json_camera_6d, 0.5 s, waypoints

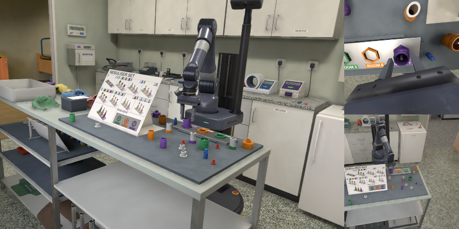R 78 18 1351, -6 97 25, -87 -17 46, 49. Base. Camera 421, 6 -97 -25
{"arm": {"position": [0.078, 0.018, 1.351], "rotation": [-0.484, 0.188, -0.855, -0.873, -0.172, 0.457], "gripper": 0.049}, "base": [0.000, 0.000, 0.000]}

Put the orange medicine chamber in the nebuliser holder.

{"arm": {"position": [0.077, 0.008, 1.349], "rotation": [-0.484, 0.188, -0.855, -0.873, -0.173, 0.456], "gripper": 0.049}, "base": [0.000, 0.000, 0.000]}
